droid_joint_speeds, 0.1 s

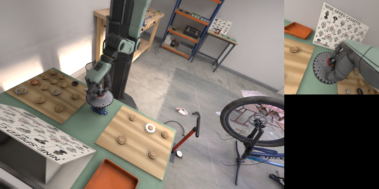R joints 42 -4 120 -5 -77 25, 441 -313 131, 18 7 -98, 44 -90 2, 26, tips 22 25 129, 23 87 131, 8 53 84, -13 49 74. Torso joints 754. Base. Camera 900 -448 637, -56 48 -68, 43 87 26

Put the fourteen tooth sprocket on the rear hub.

[0.00, 0.00, 0.00, 0.00, 0.00, 0.00, 0.76, 0.000, 0.000, 0.000, 0.000, 0.000, 0.000, 0.000, 0.000, 0.000, 0.000, 0.000, 0.000, 0.000, 0.000, 0.000, 0.00]
